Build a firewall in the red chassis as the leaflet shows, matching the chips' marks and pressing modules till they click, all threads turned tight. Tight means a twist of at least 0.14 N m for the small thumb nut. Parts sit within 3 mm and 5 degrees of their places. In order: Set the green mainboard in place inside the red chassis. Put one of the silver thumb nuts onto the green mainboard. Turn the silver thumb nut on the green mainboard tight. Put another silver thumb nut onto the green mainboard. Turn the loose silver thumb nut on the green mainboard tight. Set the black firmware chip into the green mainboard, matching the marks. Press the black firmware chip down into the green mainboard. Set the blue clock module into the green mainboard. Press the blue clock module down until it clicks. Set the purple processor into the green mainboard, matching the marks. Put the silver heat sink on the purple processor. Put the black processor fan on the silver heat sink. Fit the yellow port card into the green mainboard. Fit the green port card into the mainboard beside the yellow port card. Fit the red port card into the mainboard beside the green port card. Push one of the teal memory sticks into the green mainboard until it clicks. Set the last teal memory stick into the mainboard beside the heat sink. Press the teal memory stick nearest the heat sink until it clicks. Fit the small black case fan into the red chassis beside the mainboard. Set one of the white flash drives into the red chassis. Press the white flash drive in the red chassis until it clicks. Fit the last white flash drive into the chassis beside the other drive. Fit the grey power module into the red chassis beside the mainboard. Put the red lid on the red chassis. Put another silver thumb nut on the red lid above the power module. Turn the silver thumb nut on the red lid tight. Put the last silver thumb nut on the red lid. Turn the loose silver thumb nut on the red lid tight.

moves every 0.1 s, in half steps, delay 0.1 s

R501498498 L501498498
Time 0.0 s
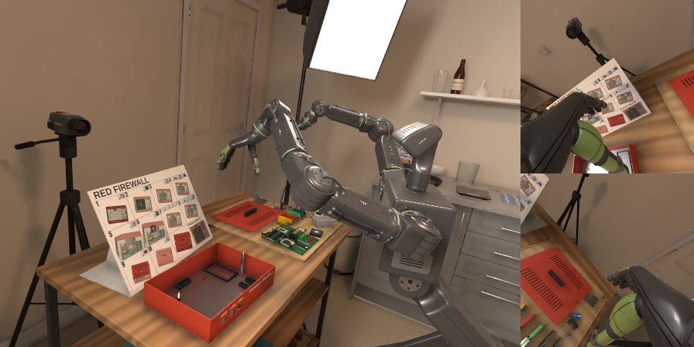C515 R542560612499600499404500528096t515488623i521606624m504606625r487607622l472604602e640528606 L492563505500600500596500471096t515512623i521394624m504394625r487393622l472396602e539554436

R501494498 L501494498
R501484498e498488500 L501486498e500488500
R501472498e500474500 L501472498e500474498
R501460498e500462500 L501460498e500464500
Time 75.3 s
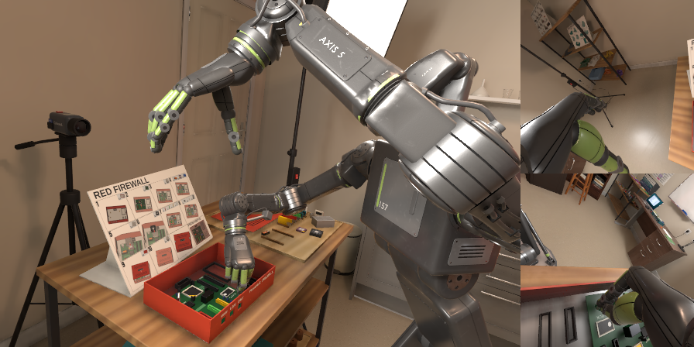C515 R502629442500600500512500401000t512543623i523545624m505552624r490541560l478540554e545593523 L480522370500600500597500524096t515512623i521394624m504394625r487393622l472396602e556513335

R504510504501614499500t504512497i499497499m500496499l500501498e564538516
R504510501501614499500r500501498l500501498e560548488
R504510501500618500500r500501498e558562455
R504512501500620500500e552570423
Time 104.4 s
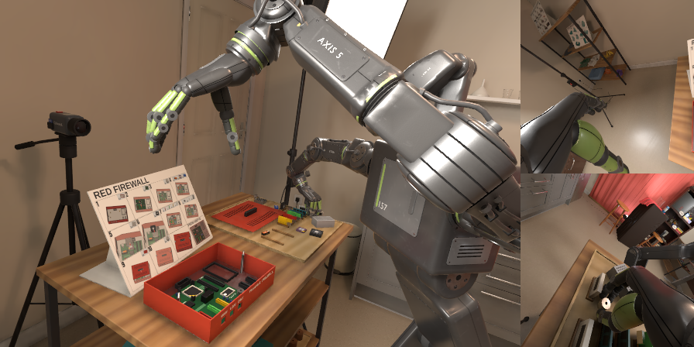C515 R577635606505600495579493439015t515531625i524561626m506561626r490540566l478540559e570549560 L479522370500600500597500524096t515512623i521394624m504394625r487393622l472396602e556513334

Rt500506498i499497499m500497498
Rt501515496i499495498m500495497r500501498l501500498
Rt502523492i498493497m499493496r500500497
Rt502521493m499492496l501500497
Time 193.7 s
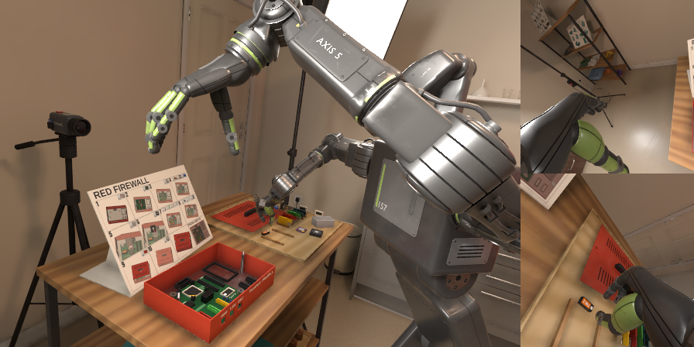C515 R521625548524594525428500570013t515527624i515566626m506544575r490540566l478539559e582545563 L479522370500600500597500524096t515512623i521394624m504394625r487393622l472396602e556513335

hold
hold
R500498494
hold
R501496496
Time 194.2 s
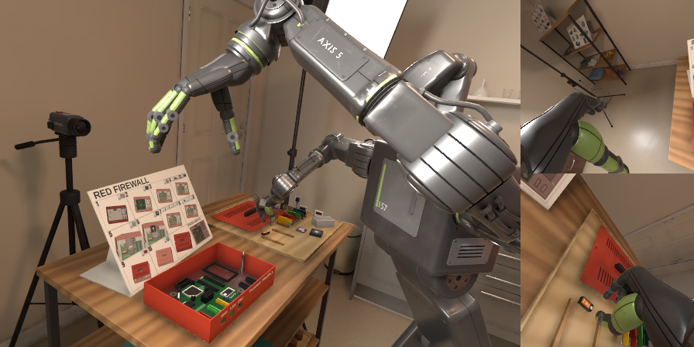C515 R521625548524594525428500570013t515527624i515566626m506544575r490540566l478539559e581545563 L479522370500600500597500524096t515512623i521394624m504394625r487393622l472396602e556513335

hold
hold
R503500500
R501512501
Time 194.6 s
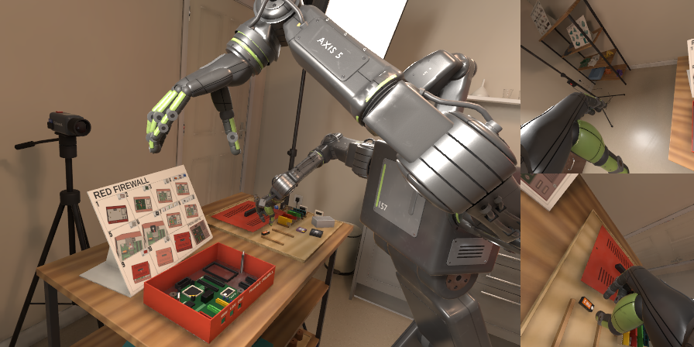C515 R521625548524594525428500570013t515527624i515566626m506544575r490540566l478539559e581545563 L479522370500600500597500524096t515512623i521394624m504394625r487393622l472396602e556513335

R501526501
R503534500
R503536500e466496496
R501532499e469496495
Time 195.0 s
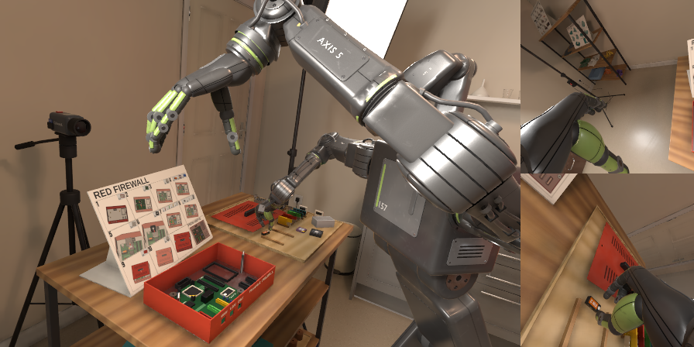C515 R521632548524594525428500570013t515527624i515566626m506544575r490540566l478539559e576544562 L479522370500600500597500524096t515512623i521394624m504394625r487393622l472396602e556513335

R501528499e474500495
R503514497e486502498
Re494500500
R503502500i500501500
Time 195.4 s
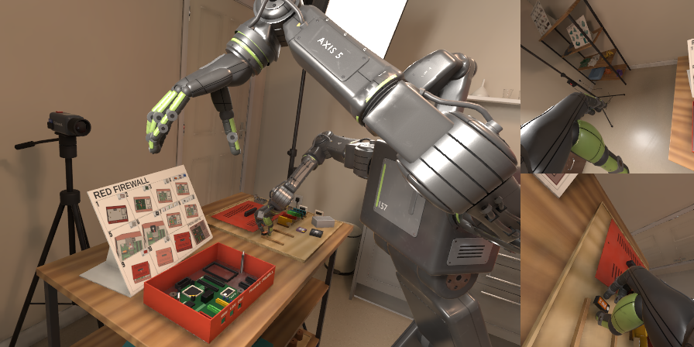C515 R521636548523594525428499570013t515527624i515566626m506544575r490540566l478539559e572544561 L480522370500600500597500524096t515512623i521394624m504394625r487393622l472396602e556513334

R503502500
Rt500506500i500495500
Rt500505500
Ri501494500
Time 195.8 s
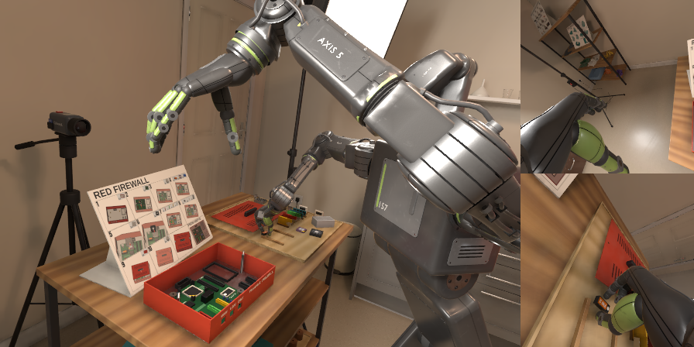C515 R520636548523594525428499570009t515530624i515565626m506543575r490540566l478539559e572544561 L479522370500600500597500524096t515512623i521394624m504394625r487393622l472396602e556513335

Rt500505500i501492500
Ri501492499
Rt500504500i501491499
Ri501489499
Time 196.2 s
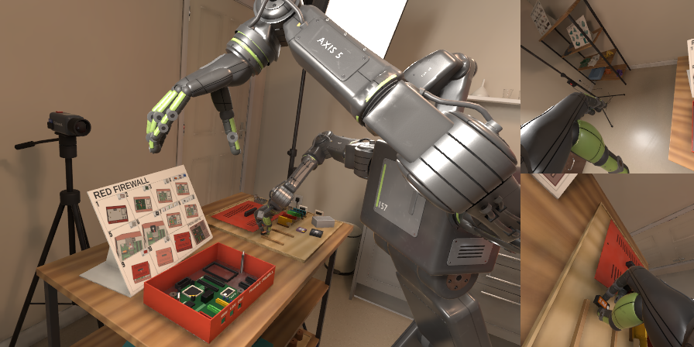C515 R520635548523594525428499570004t515534625i515562627m506543575r490540566l478539559e572544561 L479522370500600500597500524096t515512623i521394624m504394625r487393622l472396602e556513335

Rt501506498i502489497m500500499r500500499
Rt501512496i503483494m500500497r500500497l501500498
Rt502518493i504479491
Rm500500497r500500497l501501497
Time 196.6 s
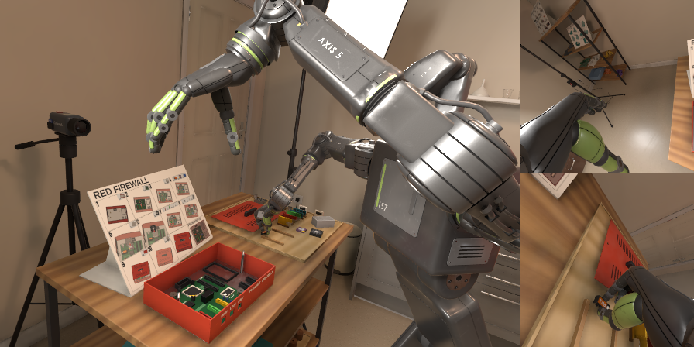C515 R520635548523594525428499570002t515535624i515560627m506544572r490540564l479539558e572544561 L479522370500600500597500524096t515512623i521394624m504394625r487393622l472396602e556513335

R506500497i504479492m500500497r500500497
R506496497i504478492m500500497r500500497l501500498
R506492497m500500497r500500497l500500498
R503484497
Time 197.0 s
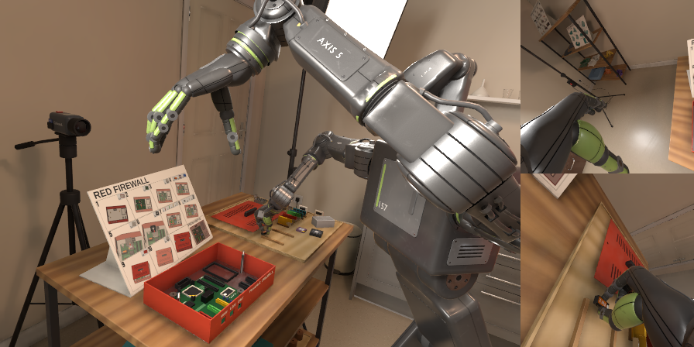C515 R521635548523594525428499570001t514535624i519559627m506544569r490540561l479540555e573544562 L479522370500600500597500524096t515512623i521394624m504394625r487393622l472396602e556513335

R501470499t503514496i500482493m500500497r500501497l500500498
R501458499t504509498i498488496m500500497l500501498
R504454498t505508498i498490496m500500497r500501498l500501498
R504458498t505510498i499490497m500500497l500501498
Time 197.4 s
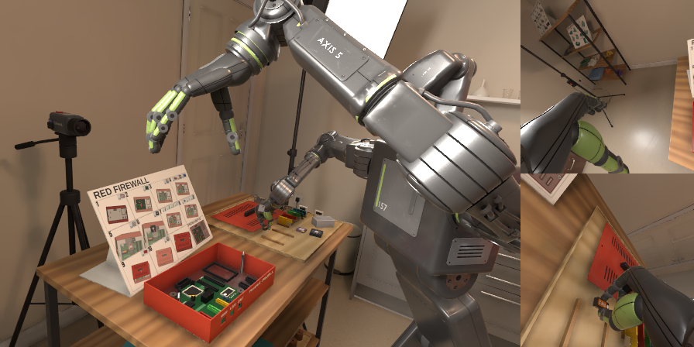C515 R521627548523594525428500570003t515533625i517558626m506544565r490541558l478541553e578543562 L479522370500600500597500524096t515512623i521394624m504394625r487393622l472396602e556513334

R501474499t503511497m500501498r500501499
Rt501511497i501491497
R501496499
hold
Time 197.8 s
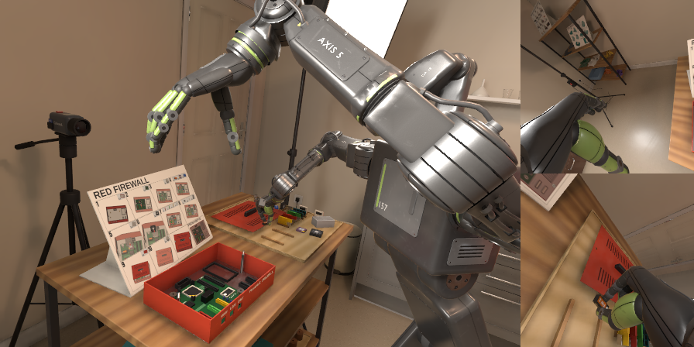C515 R521624548524594525428500570003t517534625i516559626m506545563r490542557l478541552e580543563 L479522370500600500597500524096t515512623i521394624m504394625r487393622l472396602e556513335

R503492500
R501472496500498500500
R498450487500490500500
R489438465500472500500
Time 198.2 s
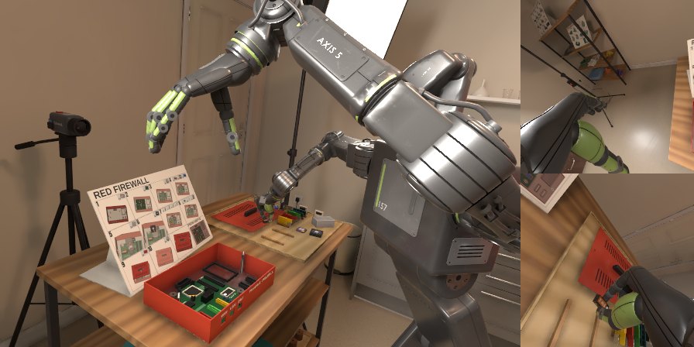C515 R520619547523594525426500567003t517534625i516559626m506545563r490542557l478541552e583542563 L479522370500600500597500524096t515512623i521394624m504394625r487393622l472396602e556513334

R480436443500454500500
R475448424500440500500
R472466419500432500500t500512496i502488496r499501499
R470482418500428500500t499513496i502486496
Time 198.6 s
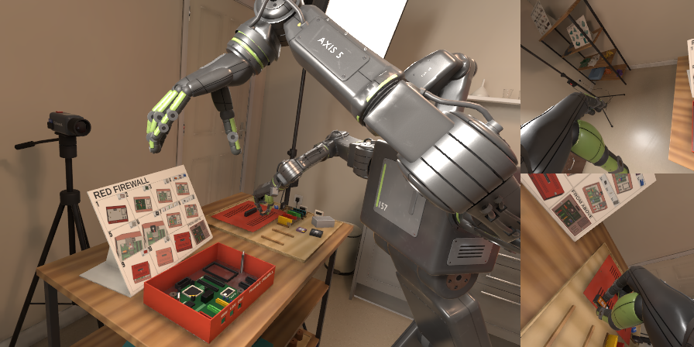C515 R514608533511594533405500531003t517534625i516559626m506545563r490542557l478541552e584542563 L480522370500600500597500524096t515512623i521394624m504394625r487393622l472396602e556513335

R470492418500428500500t500515495i503484495
R472496416500428500500t501516494i503482494m500500499
R473498417500430500500t501518494i503481493
R473498417500428500500t502519493i503480492
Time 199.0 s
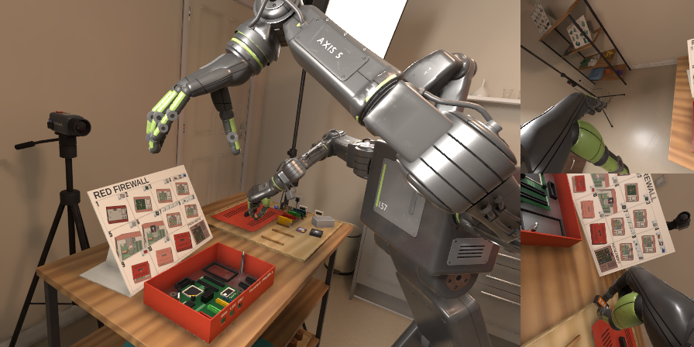C515 R507607515493593535402501478002t515535624i515559627m506545563r490542556l478541551e580541563 L479522370500600500597500524096t515512623i521394624m504394625r487393622l472396602e556513335

R472500419500428500500r500501499
R469500419499428501500t502518494
R469498419499428501500
R469498419499430501500
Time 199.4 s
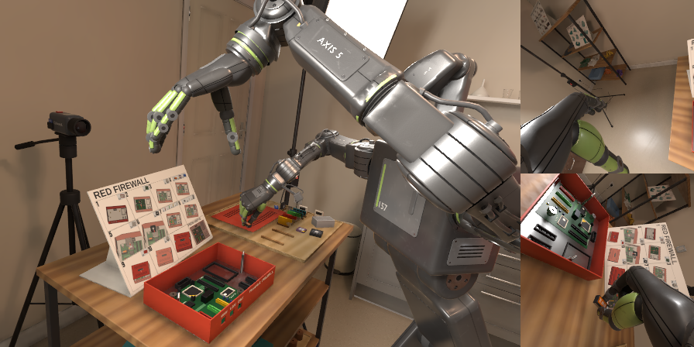C515 R499607497476593527428501431002t515534624i516558626m506545563r490543556l478541551e571542561 L479522370500600500597500524096t515512623i521394624m504394625r487393622l472396602e556513335

R467498418500430500500
R467498418500428500500
R466498416500428500500e421502467 Le499500501
R464498415499428501500e412494459
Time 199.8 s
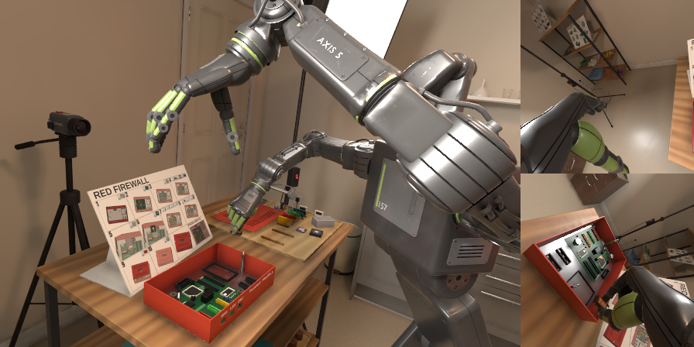C515 R491608479466593511473502404002t515534624i516558626m506545563r490543556l478541551e556544556 L479522370500600500597500524096t515512623i521394624m504394625r487393622l472396602e556513335

R463496414500428503500e410498449
R464498412501428501500
R464498409500428500500
R463498408499428501500
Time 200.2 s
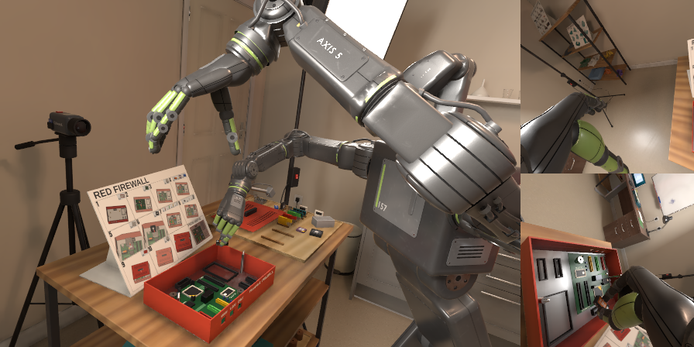C515 R483607459464593492526502404002t515534624i516558626m506545563r490543556l478541551e536545542 L479522370500600500597500524096t515512623i521394624m504394625r487393622l472396602e556513335

R460498405499428501500
R460502402499428501500
R460508402499430501500
R463520414500438503500e438524355
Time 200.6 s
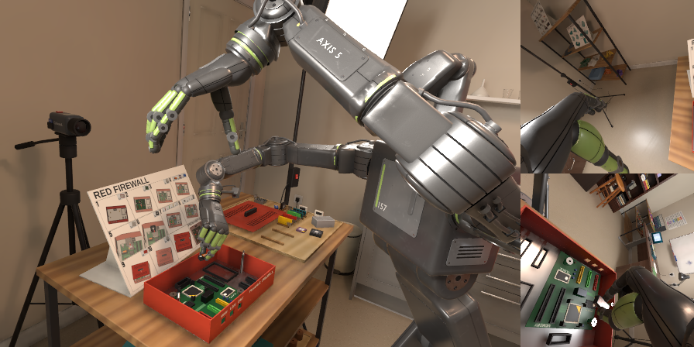C515 R474608438474593474572501431002t515534624i516558626m506545563r490543556l478541551e518551517 L479522370500600500597500524096t515512623i521394624m504394625r487393622l472396602e556513335

R468530426500448503500e455522354
R477546446500460503500t501513496i502486496l500501499e476530374
R492566473t502515495i503485495e491538421
R501574496500496503500t501514495i502486495e501540460
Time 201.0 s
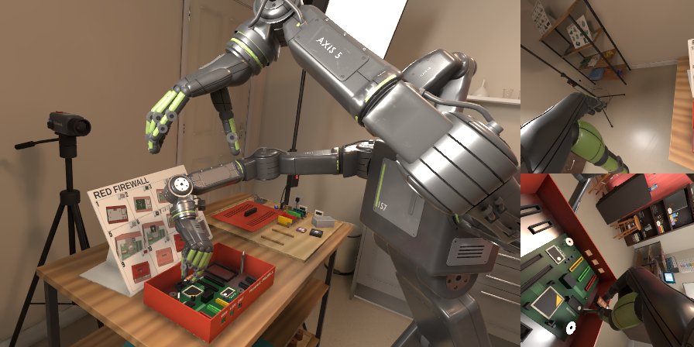C515 R469619425482593467589501454003t515534624i516559627m506545563r490543556l478542551e512557493 L479522369500600500597500524096t515512623i521394624m504394625r487393622l472396602e556513334

R502564504t501513496i502487496e503532473
R502542504t501510497i501490497
R501518501r500500501l501499501
Rm500500501
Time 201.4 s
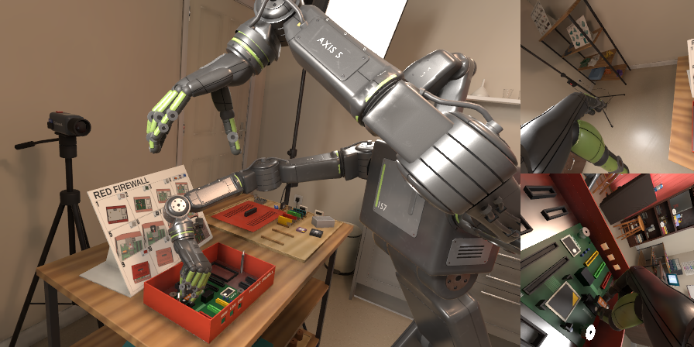C515 R469629425481592467589502454003t515534624i515559627m506545563r490543556l478542551e513562490 L479522370500600500597500524096t515512623i521394624m504394625r487393622l472396602e556513334

hold
hold
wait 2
R503498503
hold
